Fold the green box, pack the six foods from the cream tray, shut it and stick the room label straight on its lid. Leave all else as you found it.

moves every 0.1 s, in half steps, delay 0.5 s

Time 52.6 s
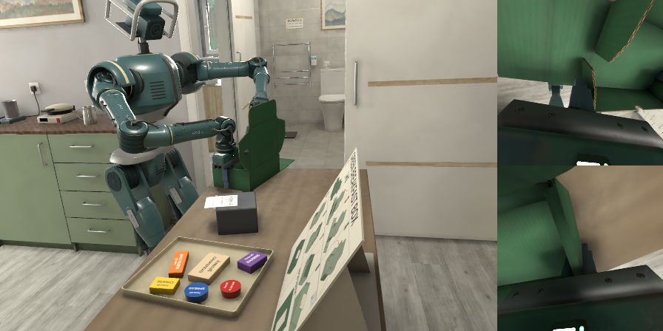C519 R472630579501600500450500413009e406572543 L494624634483597481454475415000e503542714

hold
L499500502
L503496500
L523472492498500499500
L545442483496500499500
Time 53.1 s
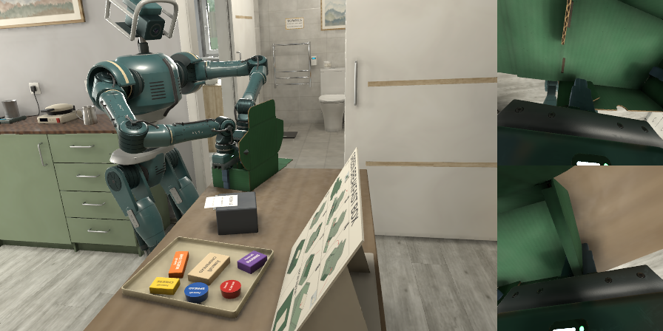C519 R471631579500600500452500412009e406572543 L483624625490598486453483414000e504540699

L549422494493500502500
L549416514487500508500
R501502498503500500500 L558438545481494513500
R501500498 L571468572478488516500
R501500498504500498500 L577492588479486519500e475522618
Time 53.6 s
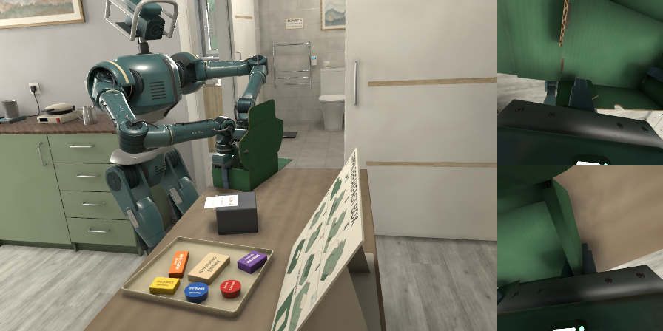C519 R471631580500600500452500413009e406572543 L487620623491598484452482414000e504537701

R501498498507500498500 L579502595479486519500e468526608
R500496500511500495500 L571516599481486519500e465532591
R500494500513502492500 L564530602485486517500e466526574
R500494500513502492500 L556542596488486516500
R501494498510500493500 L545552580491488513500
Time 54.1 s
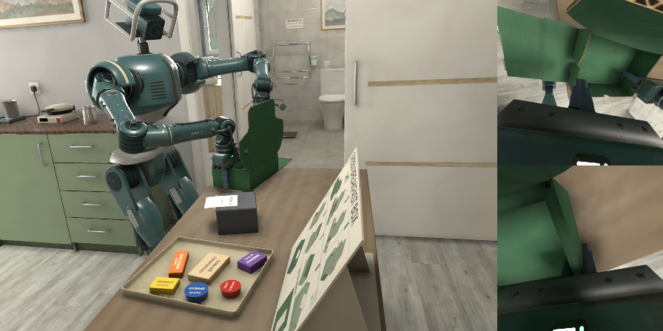C519 R471630580501600501452501413009e405572543 L501604632483594470458466416000e502536721

R501496498506500495500 L524574545495494506500
R500498500504500498500 L504586508
R500500500 L489570477502500501500
R500502500499500502500 L482540464
R500504500489500505500 L477506461
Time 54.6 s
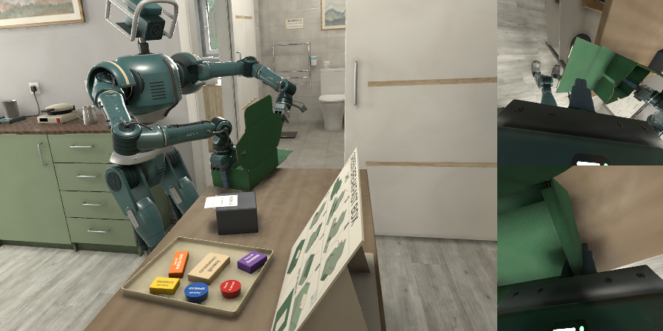C519 R471630579506599511451512413009e401573541 L520610659473584452477446419000e493544744

R502506501481500509500 L475480459
R502506501483500510500 L478460459e508478489
R502502507491500506500 L473448453500502497500
R502502504496500502500 L471450449504504495500
R500502503 L471458449504504495500
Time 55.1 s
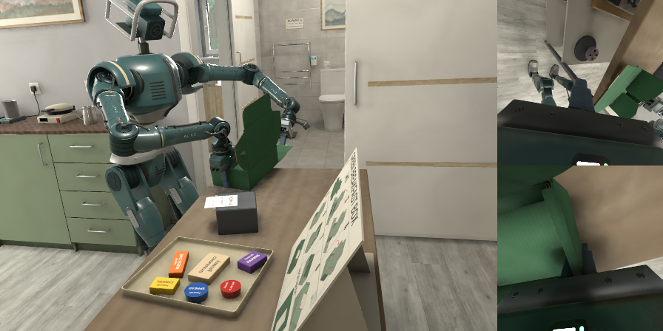C519 R471629579507599513452515414009e400573540 L521627661471582450482444419000e494551741

L482476467502504497500
L489492485500502500500
R501502506500498500500
hold
L498502499
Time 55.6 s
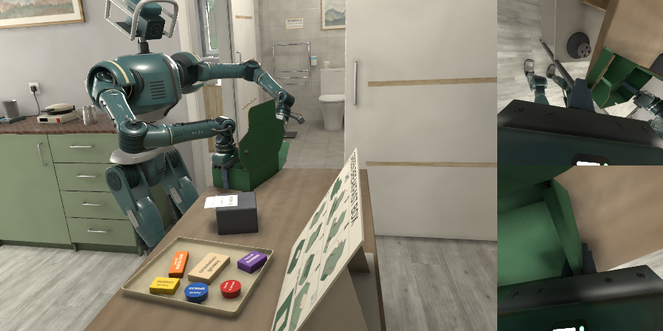C519 R471631579500600500451500413009e406572543 L515617649473583451480446419000e496546738

L496500495500500500540
L489496482502504497540
L479490465505506494540
L476488458507508490540
L478488459508510489540
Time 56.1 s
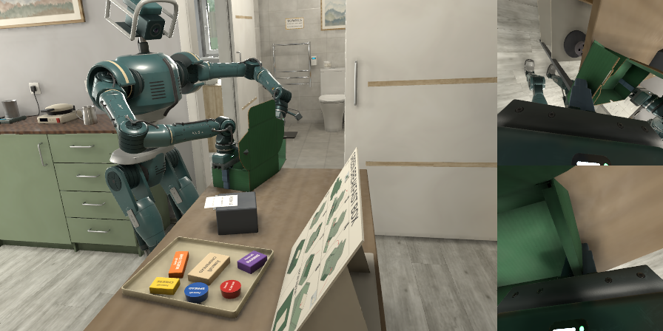C519 R471631579500600500451500413009e406572543 L513614645474584452478447418000e497545736

Re500502500 L478490462509512487540e514476453
L482494464509512487540
L483500465511512488500
L485506467511512488500
L487512471511510488500
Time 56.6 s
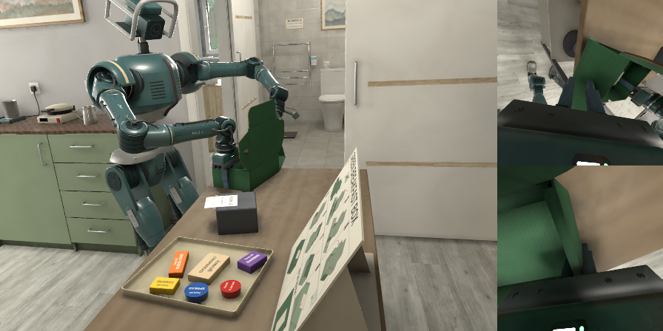C519 R471631579500600500451500413009e406572543 L509612639476587456472451418026e499543731

L488516476512506491500
L489520482513502492500
R500502500 L492522484512500494500
L494516488
hold
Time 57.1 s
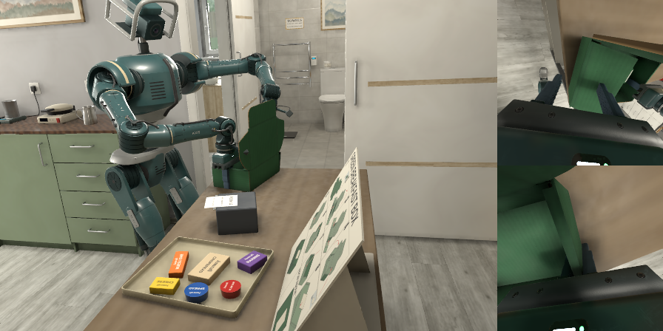C519 R471631579500600500451500413009e406572543 L504611629482593467458463418071e503538718

L500502500501500498500
hold
hold
L496504495500502500469
L493508490
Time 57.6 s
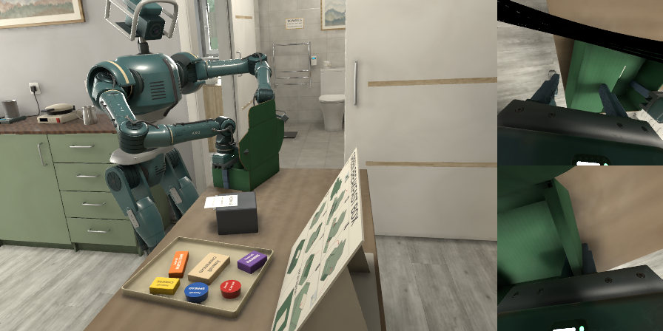C519 R471631579500600500451500413009e406572543 L501615624487596477453473416075e504538707

L494512488503500500500
L494516491507500498500
L498526493514500491500
L500536497522500487500
L498542499527500487500e492496432
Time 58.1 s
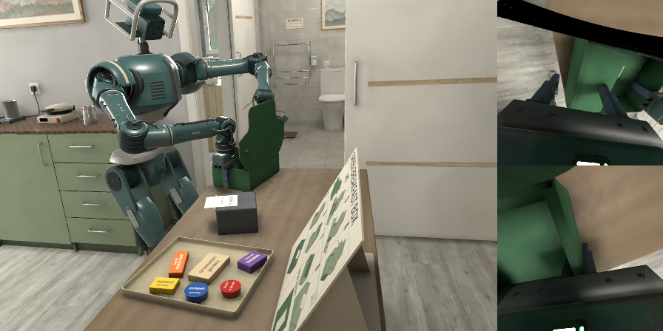C519 R471631579500600500451500413009e406572543 L500616623487596477453474416067e504538706

L499544502527500487500
L500528500517500490500
L500510500505500496497
L500502500501500498508
hold
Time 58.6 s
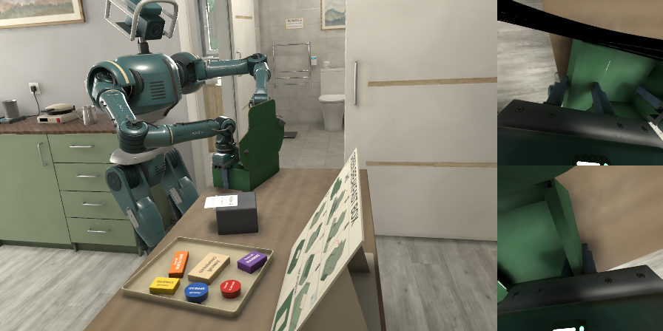C519 R471631579500600500451500413009e406572543 L500621622493599487452486414045e503538698

L500502500
hold
hold
L502510504500500500490
L504518508
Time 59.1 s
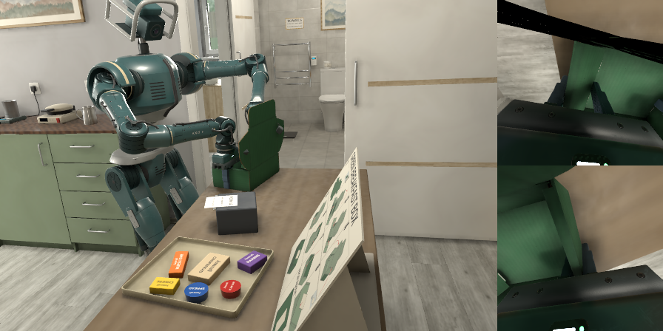C519 R471631579500600500451500413009e406572543 L500626622500600500451500413044e502538688

L507518510
L505514506500500500490
L505508506500500500466
L505506506
L504506505
hold
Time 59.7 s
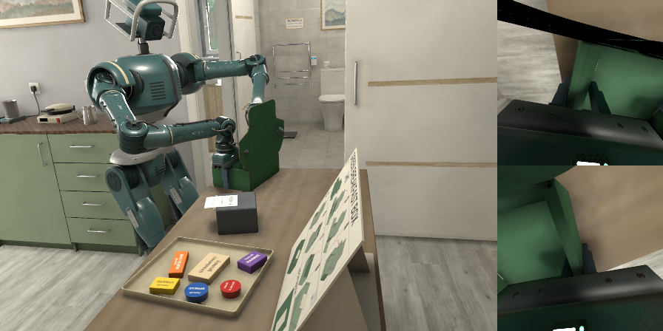C519 R471631579500600500451500413009e406572543 L500628623500600500451500413034e502538689

hold
L496504495
hold
hold
L496520495
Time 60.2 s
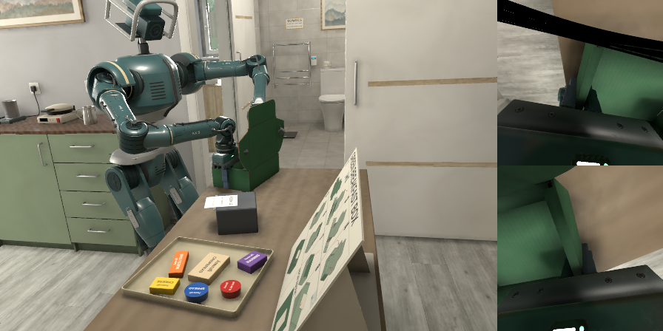C519 R471631579500600500451500413009e406572543 L502629625500600500451500413009e503539691

L496534495
L496536495
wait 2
L495532496
hold
L495524496
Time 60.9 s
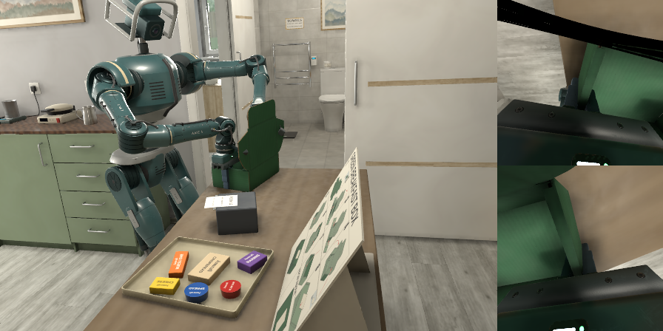C519 R471631579500600500451500413009e406572543 L502629625500600500451500413009e503539691

L495516496
L495508496
R506498502 L496498495
R509482502 L501480496
R514464501e514478501 L508462493
R528460498 L522458491
R540470497 L531468488499500502500
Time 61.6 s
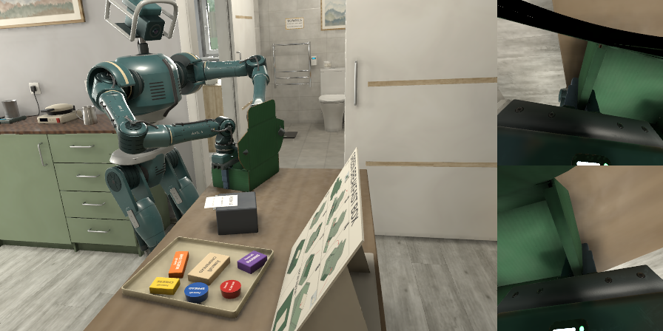C519 R471631579500600500451500413009e406572543 L502630625501600500451500413009e503539691

R528484498 L523484489
R512494501 L506492492
hold
hold
hold
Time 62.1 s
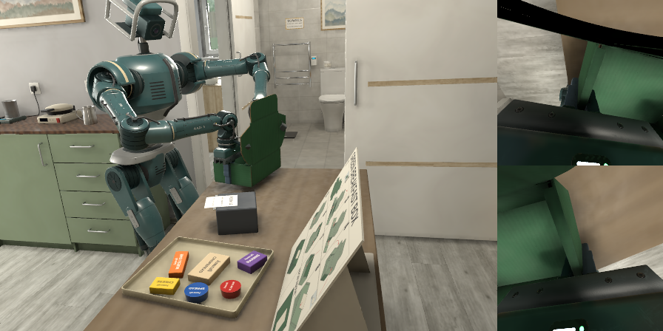C519 R474625578500600500451500413009e408569543 L504624624501600500451501413009e503536692

B500498502
B500494505
B499490509
B499486513
B499482517
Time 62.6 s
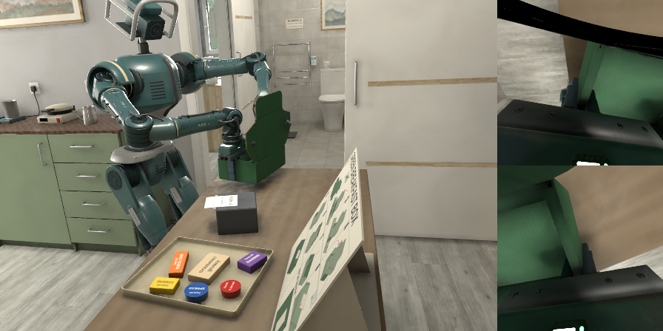C519 R477623578500600500451500413009e411568544 L508622624501600500451500413009e503536692

B499479520
B499475523
B499472526
B499470529
B499468531
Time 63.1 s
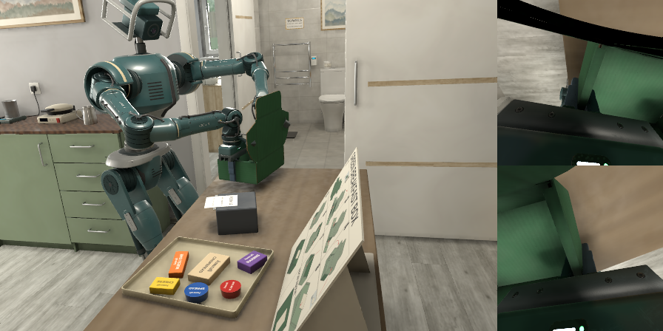C519 R477623577500600500454500411009e411568541 L506622623501600500454500411009e500536691

B499466532
B499465534
B499464535
B499463535
B499462535
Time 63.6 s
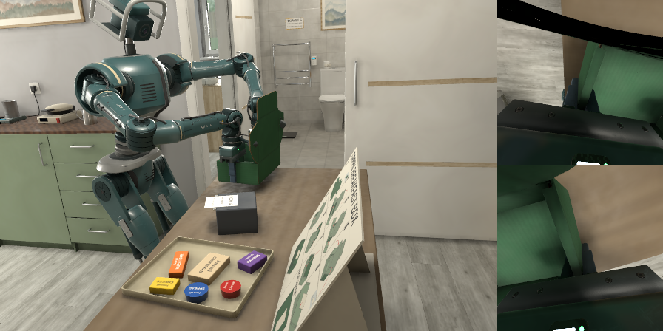C519 R478623573500600500463500407009e415568532 L502622622501600500463500407009e489536690

B500463535
B500464535
B499465534
B498466532
B499468529
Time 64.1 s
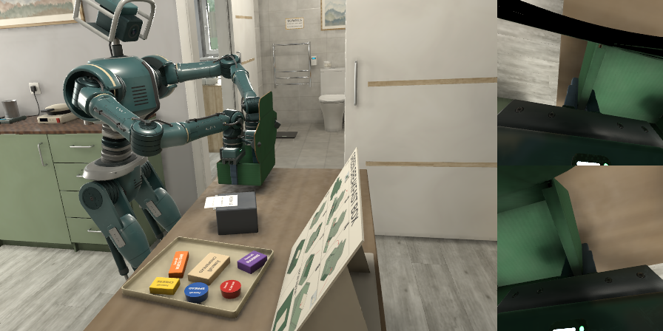C519 R479623568500600500477500403009e424568517 L495622620500600500477500403009e472536684

B499471527
B499474525
R501498506 B499477522
B499480519
B500484516
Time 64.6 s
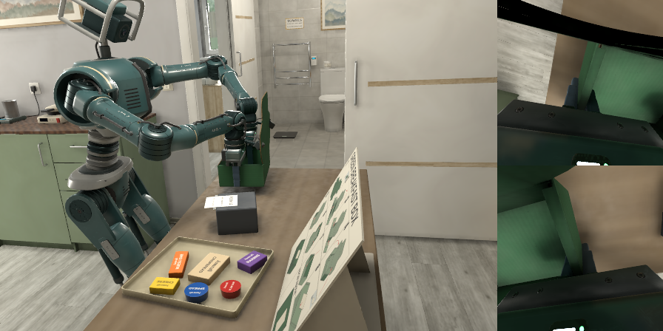C519 R480623563500600500489500401009e431568508 L491622618500600500489500401009e461536679

B500488512
B500492508
B499496504
hold
hold
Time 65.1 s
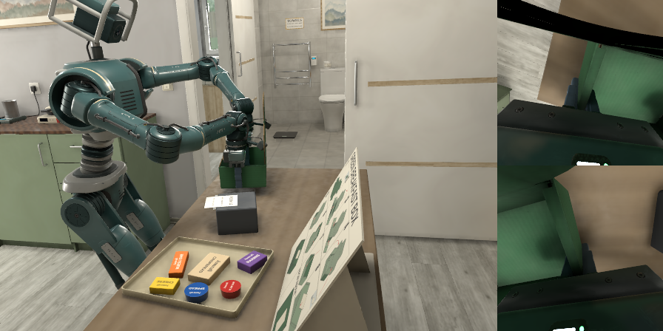C519 R482623560500600500497500400009e438568500 L488622615500600500497500400009e452536674

hold
hold
R522502484 L522500474
R541508468 L542506456
R533532475500500500500 L534530463
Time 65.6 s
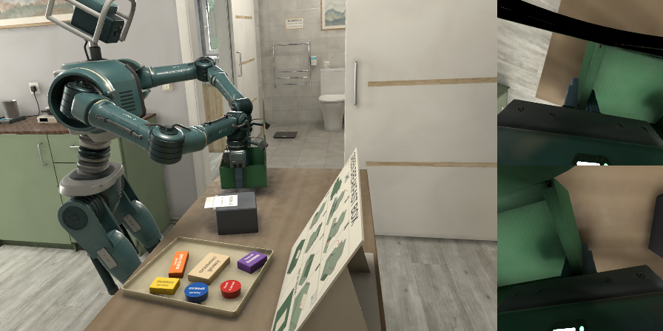C519 R482623560500600500499500400009e440568499 L487622615500600500499500400009e449536672

R516550492 L514548481
R503536502 L504536491498500499500
hold
R499504504
R499504504
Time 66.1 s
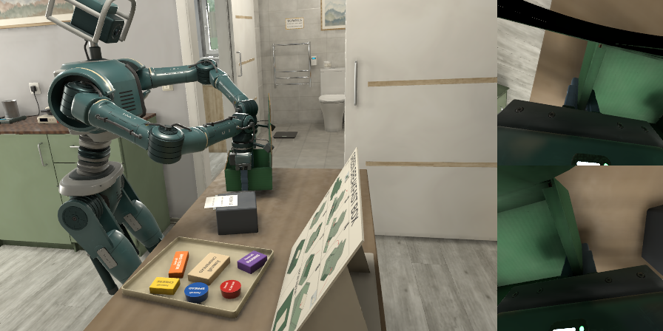C519 R488625555499600500499500400009e440568498 L492624610500600501499501400009e451538667

R499504504500500500535 L499502494499500502515
hold
L500500497
hold
hold
